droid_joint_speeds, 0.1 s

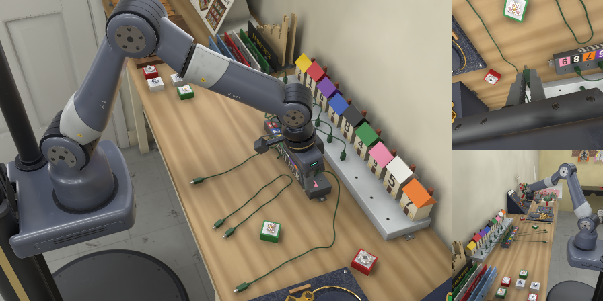R joints 27 37 75 1 55 -29, 544 -247 1002, 20 -9 -98, -2 100 -9, 11. Torso joints 511. Base. Camera 117 -913 1848, 24 68 -70, 94 -33 0

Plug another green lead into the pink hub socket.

[-0.19, -0.11, 0.34, 0.42, -0.84, 0.04, 1.00, 0.000, 0.000, 0.000, 0.00]
